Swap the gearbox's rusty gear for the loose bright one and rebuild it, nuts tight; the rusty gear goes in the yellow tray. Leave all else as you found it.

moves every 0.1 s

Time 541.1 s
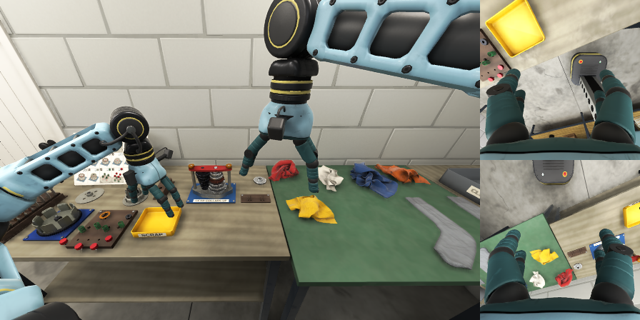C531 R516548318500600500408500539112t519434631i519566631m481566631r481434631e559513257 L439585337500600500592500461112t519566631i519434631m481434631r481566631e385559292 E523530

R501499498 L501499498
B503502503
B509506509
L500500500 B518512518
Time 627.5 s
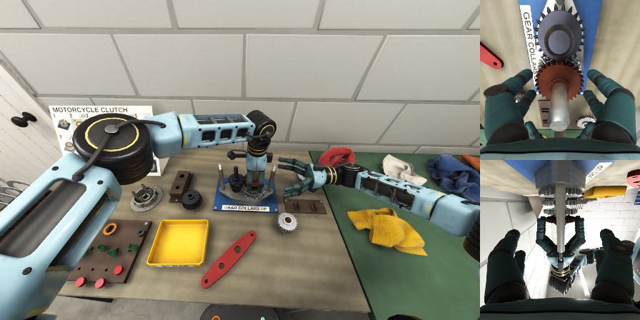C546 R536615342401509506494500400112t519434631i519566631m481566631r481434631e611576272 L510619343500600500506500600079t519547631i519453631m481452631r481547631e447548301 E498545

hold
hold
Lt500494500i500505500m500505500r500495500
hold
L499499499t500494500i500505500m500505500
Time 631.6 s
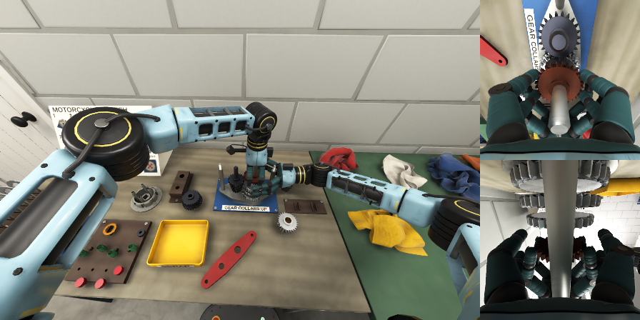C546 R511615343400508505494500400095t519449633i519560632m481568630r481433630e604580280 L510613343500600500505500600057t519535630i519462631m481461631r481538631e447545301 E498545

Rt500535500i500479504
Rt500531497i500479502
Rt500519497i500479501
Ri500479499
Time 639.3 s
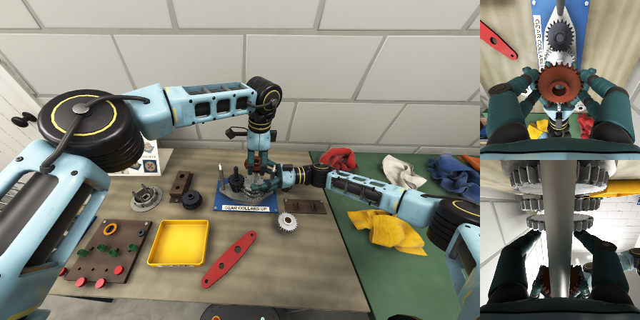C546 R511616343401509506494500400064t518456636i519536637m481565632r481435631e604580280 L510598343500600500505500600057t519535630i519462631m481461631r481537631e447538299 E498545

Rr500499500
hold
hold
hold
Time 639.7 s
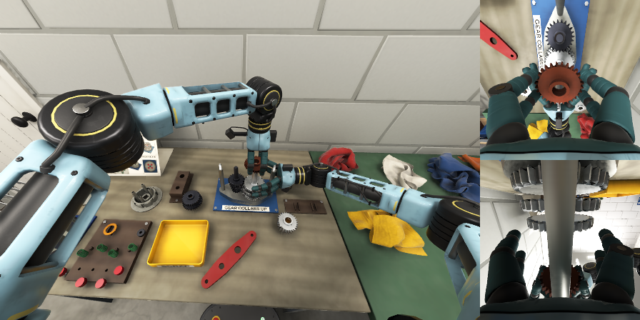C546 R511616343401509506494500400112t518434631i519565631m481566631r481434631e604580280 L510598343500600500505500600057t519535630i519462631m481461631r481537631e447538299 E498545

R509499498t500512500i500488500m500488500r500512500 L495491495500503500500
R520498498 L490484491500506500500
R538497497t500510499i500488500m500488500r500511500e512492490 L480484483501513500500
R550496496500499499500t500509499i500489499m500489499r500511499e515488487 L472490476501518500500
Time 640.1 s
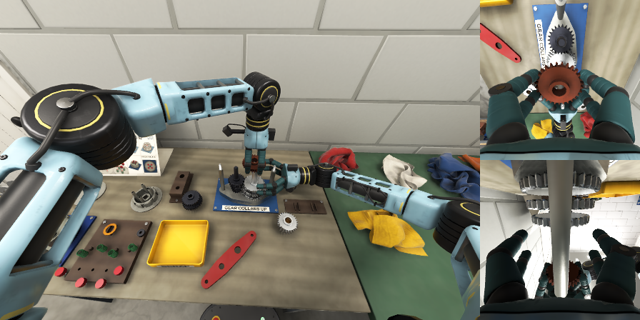C546 R517615342401509506494500400092t518446632i519554631m481555631r481445631e606579278 L508595341500600500511500599057t519535630i519462631m481461631r481537631e443536298 E498545

R556496496500499497500t500511498i500489498m500489499r500511499e516486485 L465496471500522500500
R555494497500500494500t500512493i500489493m500488494r500511495e516484485 L463499469499523500500
R545493498500500488500t500514486i500486486m500487487r500513487 L463501469499524500500
R533491498499500483500t500516483i500484483m500483483r500517483 L464503470499524500500
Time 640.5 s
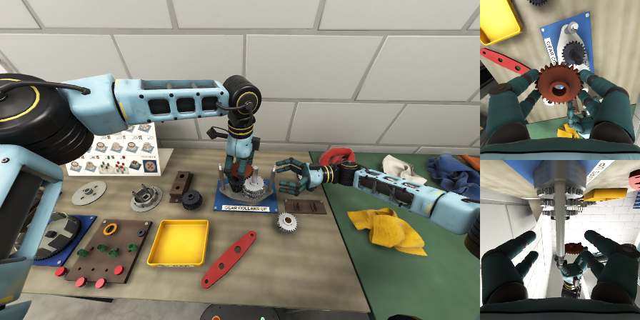C546 R535614342401515506494500400063t518461625i519540625m481541626r481458627e612574272 L496594332500600501536499593057t519535630i519462631m481461631r481537631e428533297 E498545

R521489498499499479500t500513486i500487486m500486485r500514485 L465506471499524500500
R514489498499499477500t500508491i500490490m500490489r500511489 L465510471499524500500
R509489499499499476500t500503497i500496496m500497496r500504496 L467516472499525500500
R508490499499500476500t500501498i500498497m500498497r500502497 L468520473500525500500
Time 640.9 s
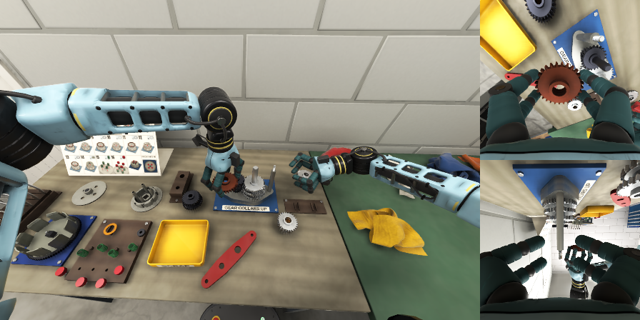C546 R542612341408539504495500400036t518474610i519526611m481527611r481473612e615566269 L485598323501600501560499580057t519535630i519462631m481461631r481537631e414534294 E498545

R507491499499500476500t500502499i500498499m500498499r500502499 L469523474500524501500
R507492500500500476500t500506497i500492496m500491496r500508496 L469524474500524501500e470509488
R507492501500499476500t500502499i500497499m500497499r500503499 L469524474499524501500
R508493503499499476500t500498501i500501500m500501500r500499499 L470524474499524500500
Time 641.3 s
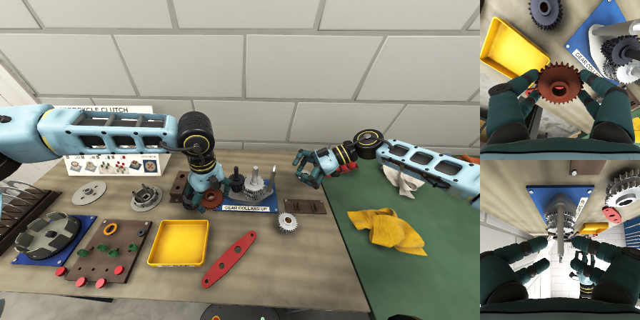C546 R545610341422562504495500400027t518478608i519522609m481522609r481478609e616561269 L475606315500600501580499560057t519535630i519462631m481461631r481537631e403538290 E498545

R509495505499499476500i500504501 L470525474499524500500
R510498506499499476500 L470525475500524500500
R512501509500498477500 L469525474500524500500
R514504512500497477500m500501500 L470524474500523500500
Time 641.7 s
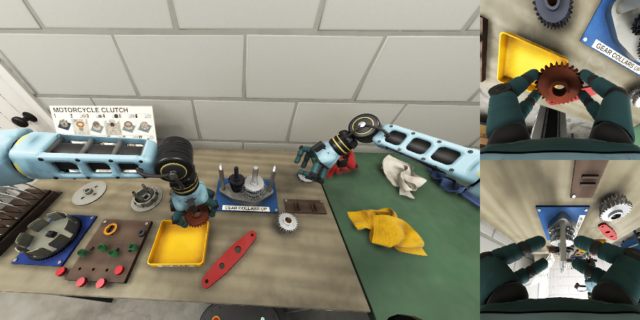C546 R549610344441581502497500400034t518475610i519525610m481525610r481475610e614557273 L465615307501600501594499535057t519535630i519462631m481461631r481537631e393543285 E498545

R519510519501495477500 L470524474499523501500
R523516524501494477500 L471523475499523501500
R526520528501493477500 L474521478500521500500
R527523530501493477500e471495531 L479517482500517500500
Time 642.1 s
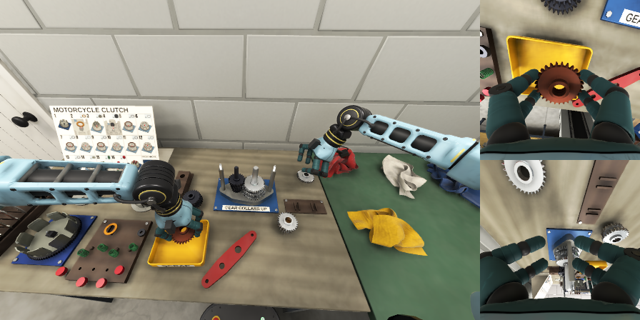C546 R557614351464593499503500400035t518475610i519525610m481525610r481475610e608554282 L455623299500600500600500509057t519535630i519462631m481461631r481537631e385548277 E498545

R528524531502492477500e470496530 L487510488500511500500e491504488
R528525531503492478500 L493504493
R526529528503493480500 L498500497
R522533523503494482500
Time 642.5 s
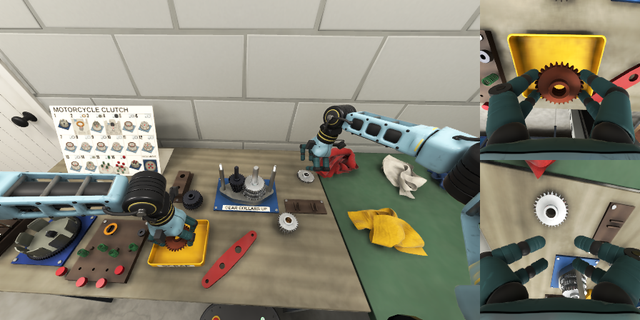C546 R567623362488599498511500401035t518474610i519525610m481525610r481475610e598554291 L452626296501600500600499500057t519535630i519462631m481461631r481537631e382549274 E498545

R515532515502496487500
R509527508
R504518503
R501510500
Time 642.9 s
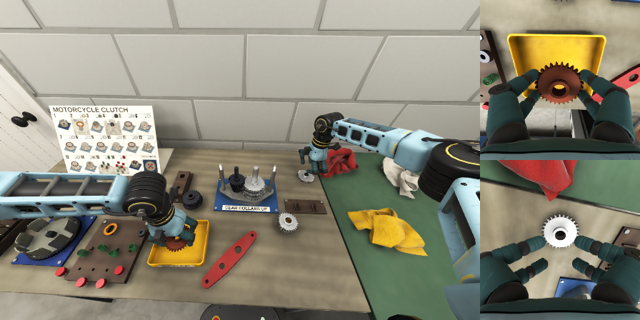C546 R571632366499600499515499401035t518474610i519525610m481525610r481475610e593557295 L452626296501600500600499500057t519535630i519462631m481461631r481537631e382549274 E498545

hold
L500499499
hold
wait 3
R501499498 L501499499
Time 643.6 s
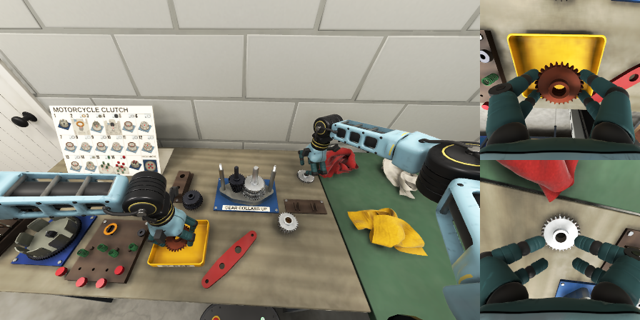C546 R571633366500600500515500401035t518474610i519525610m481525610r481475610e593558295 L452626296500600500600500500057t519535630i519462631m481461631r481537631e382549274 E498545

hold
hold
hold
hold
R500506498t500504499i500496499m500496499r500504499 L497505502
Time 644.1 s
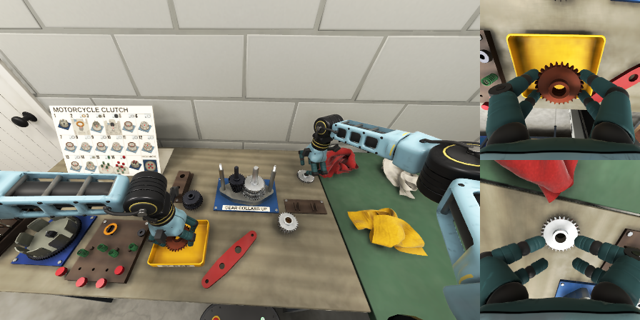C546 R571633366500600500515500401035t518475610i519525610m481525610r481475610e593558295 L452626296500600500600500500057t519535630i519462631m481461631r481537631e382549274 E498545

R501514498501500499500 L495512505
R501521498 L495522504
R500523498t500504498i500494497m500494497r500506497 L497527503
R500522498t500501500i500499500m500499500r500501500 L499527500
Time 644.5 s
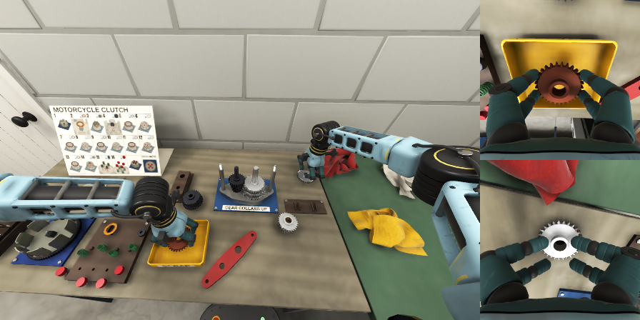C546 R572640365500600500515500401024t518480608i519520608m481520608r481480608e592560295 L451634298500600500600500500057t519535630i519462631m481461631r481537631e383551275 E498545

R500519498 L500523499
R500512498 L500518498
Rr500499501 L500514498
R500501499 L500508499
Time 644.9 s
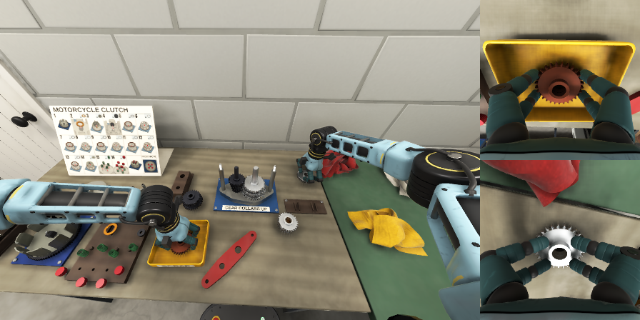C546 R571644365500600500515500401026t518479609i519521609m481521609r481479609e591563296 L451640298500600500600500500057t519535630i519462631m481461631r481537631e384555277 E498545

L500503499
hold
hold
Rt500505500i500495500m500495500r500505500 L500501499t500481496i499531492m499533491r499467491
Lt500493499i500511499m500512499r500489499
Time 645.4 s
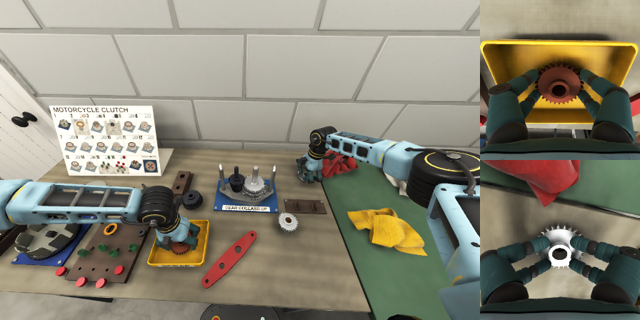C546 R571644366500600500515500401021t518481609i519519609m481519609r481481609e591563296 L451641298500600500600500500057t519536630i519462631m481460631r481538631e384555277 E498545

Rt500505500m500495500r500505500 Lt500501500i500499500m500499500r500501500
Rt500505500i500495500m500495500r500505500 Lt500503500i500497500m500497500r500503500
Rt500505500i500495500m500495500r500505500 Lt500505500i500495500m500495500r500505500
Rt500505500i500495500m500495500r500505500 Lt500507500i500495500m500495500r500505500
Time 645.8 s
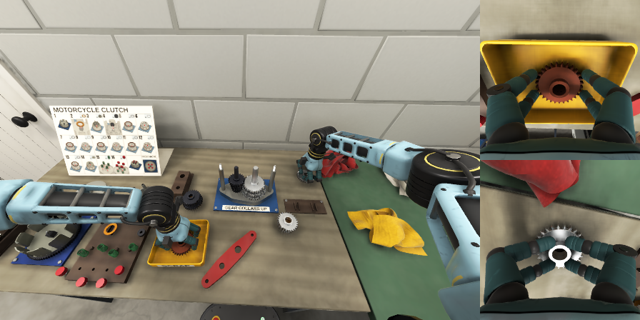C546 R571644366500600500515500401010t518488609i519513609m481513609r481486609e591563296 L451641298500600500600500500065t519540630i519459631m481457631r481541631e384555277 E498545

Rt500505500i500495500m500495500r500499500 Li500495500m500495500r500505500
Rt500503500i500495500m500501500r500499500 Lt500502501i500495500m500495500r500504500
Rt500499500i500495500m500501500 Lr500503500
Ri500495500 L500500499
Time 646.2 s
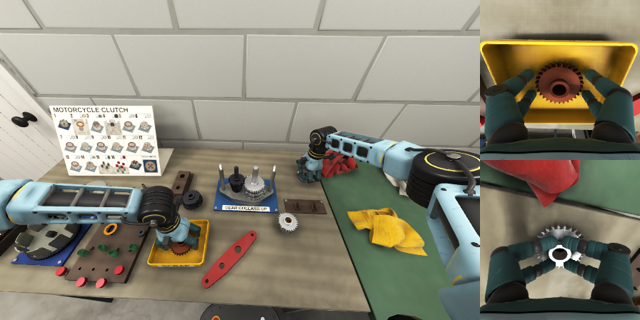C546 R571644366500600500515500401003t518489609i519508609m481513609r481486609e591563296 L451641298500600500600500500074t519544631i519454631m481452631r481545631e384555277 E498545

Ri500495500 Li500501500m500502500r500500499
Rt500506496i500494495m500492495r500508495 Lt499494500i500510500m500510500r500490500
Rt500511492i500489489m500486489r500514489 Lt499486499i500523499m500523499r500477499
Rt500513489i500485484m500482484r500519484 Lt500478496i500534494m500534495r500467494
R499498499t500507495i500489490m500488490r500513490 L500499499t500487498i500522497m500522498r500478497
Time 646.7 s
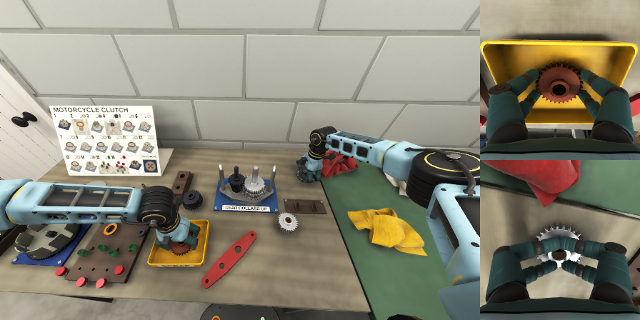C546 R571644366500600500515500401000t518494605i519505607m481509608r481489608e591563296 L451640298500600500600500500058t518536631i519462631m481460631r481538631e384555277 E498545

R500491499t500505498i500490491m500489491r500512491 L500489499t500495500i500511499m500511499r500489499
R500482499 L500477500500499500500t500504501i500499500m500499500r500501500e498488496
R500474499i500489490m500488490r500513490 L500466504500493500500t500505501i500496500m500496500r500503500
R499470498i500490491m500489491r500512491 L500463509500487500500t500505500i500494500m500497500r500506500
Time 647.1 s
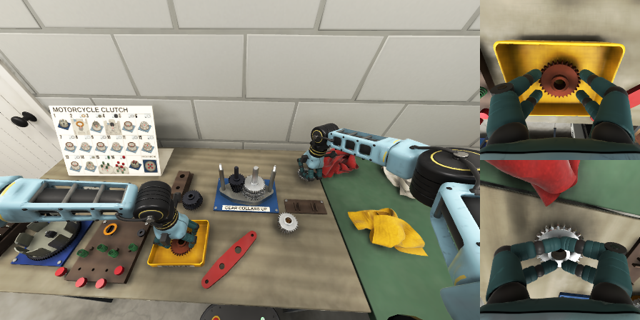C546 R571640365500600500515500401000t519495606i519505608m481509608r481489608e592561295 L451635298500600500600500502058t519538631i519464631m481461631r481536631e383552276 E498545

R498465497t500506496i500488489m500487489r500514489 L500469513500481500500t500506500i500493500m500495500r500507500
R495462496500499500500t500507495i500487487m500486487r500515487 L500478517500478500500
R490458492500498500500t500508494i500485486m500484486r500517485 L500486519500477501500
R482454488499496500500 L501491519500476500500
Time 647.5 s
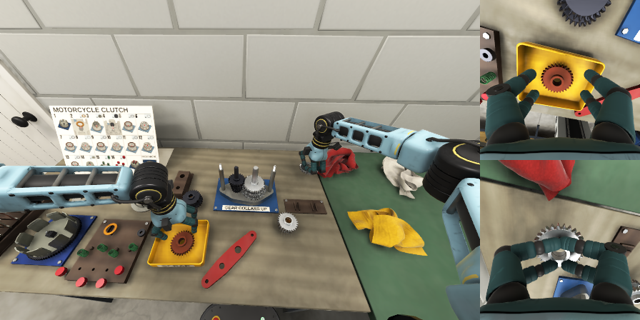C546 R570629365500600501516501401000t519495606i519505608m481509608r481489608e594556293 L451626304500600500597500525070t519543631i519457631m481457631r481542631e383549276 E498545

R472451481499494500500e505476493 L500494519500476500500
R463450476500493500500e503475494 L500496518500475500500
R457450471500492500500e501475495 L500497519501476500500
R455450470499491500500e497477497 L500497519501476500500
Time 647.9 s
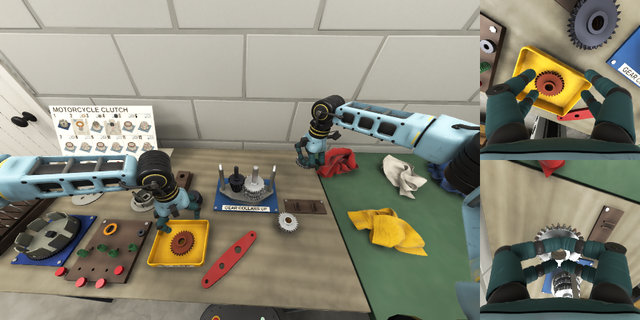C546 R559613358501600501523501403000t519495606i519505608m481509608r481489608e596547291 L452624311500600500586500551071t519543631i519457631m481457631r481543631e385548278 E498545

R454451469499491500500e494478499 L500498519501476500500
R453453469499490500500e491478500 L500498519500475500500
R449461467499491501500 L501497519500475500500
R445470464499490501500 L501497519500475500500
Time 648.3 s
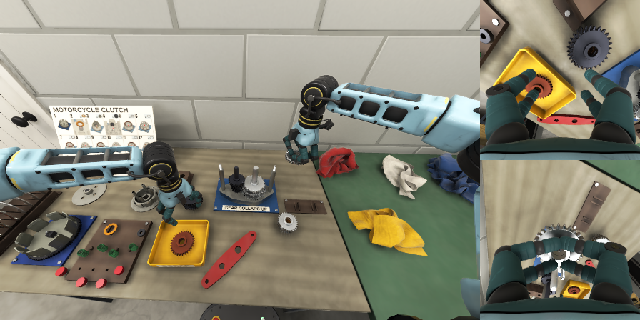C546 R544598349501600501533501406000t519495606i519505608m481509608r481489608e595540290 L452624317500600500568500573071t519543631i519457631m481457631r481543631e388548281 E498545

R441481461499491500500 L501497519501476500500
R439488460499491500500 L500497519501476500500e509496508
R439493460500491500500 L500497518501476500500
R442495462500491501500 L500497518501476500500
